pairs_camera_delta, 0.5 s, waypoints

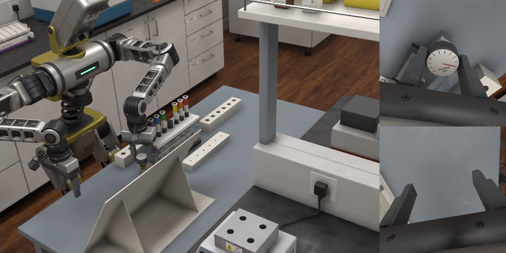R -387 196 1587, 6 86 51, -79 -27 55, 80. L -169 111 1780, 6 86 51, -97 -7 24, 43. Base. Camera 1071, -7 -86 -51

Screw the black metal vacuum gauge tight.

R: position x=+0 y=+1 z=+0 rotation rx=+0.0 ry=+0.0 rz=+0.1 grip=+1 | L: position x=+0 y=+0 z=+0 rotation rx=+4.2 ry=+53.8 rz=+32.0 grip=-10 | base forward=+0 left=+0 turn_left=+0.0
